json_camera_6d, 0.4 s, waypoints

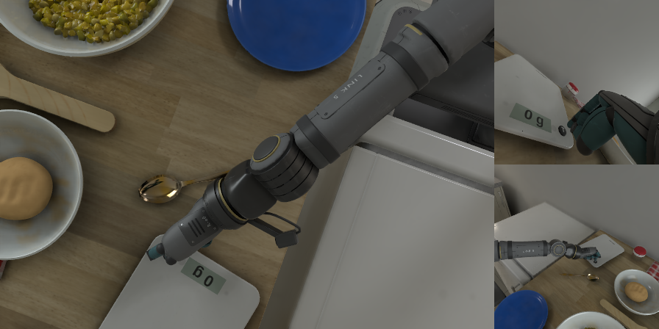R -105 119 783, -40 32 86, -75 42 -51, 0, tips 18 37 67, 15 39 104, 5 37 62. Camera 832, -1 -8 -100
{"arm": {"position": [-0.105, 0.119, 0.783], "rotation": [0.527, 0.847, -0.074, -0.752, 0.423, -0.506], "gripper": 0.000, "thumb": [0.018, 0.037, 0.067], "index": [0.015, 0.039, 0.104], "middle": [0.005, 0.037, 0.062]}}

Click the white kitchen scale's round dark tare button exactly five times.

{"arm": {"position": [-0.063, 0.089, 0.717], "rotation": [0.527, 0.847, -0.074, -0.751, 0.424, -0.507], "gripper": 0.000, "thumb": [0.018, 0.037, 0.067], "index": [0.015, 0.039, 0.104], "middle": [0.005, 0.037, 0.062]}}
